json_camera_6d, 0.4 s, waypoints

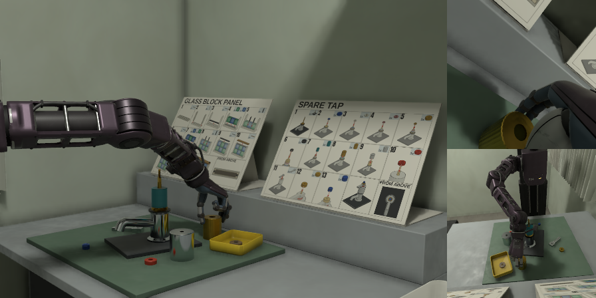R -29 183 1363, -1 99 11, 85 -5 52, 42, tips 13 11 105, 20 66 106, 5 66 106, -8 34 54, -18 33 49. Camera 1202, 1 -99 -11
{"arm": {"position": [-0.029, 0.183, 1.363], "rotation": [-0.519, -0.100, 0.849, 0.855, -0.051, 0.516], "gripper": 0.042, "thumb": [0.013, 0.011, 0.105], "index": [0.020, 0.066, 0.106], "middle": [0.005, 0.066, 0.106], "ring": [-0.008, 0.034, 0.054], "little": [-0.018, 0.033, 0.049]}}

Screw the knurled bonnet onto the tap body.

{"arm": {"position": [-0.032, 0.135, 1.356], "rotation": [-0.606, -0.095, 0.790, 0.796, -0.060, 0.603], "gripper": 0.027, "thumb": [0.014, 0.034, 0.100], "index": [0.019, 0.054, 0.104], "middle": [0.005, 0.054, 0.102], "ring": [-0.008, 0.034, 0.051], "little": [-0.017, 0.033, 0.046]}}
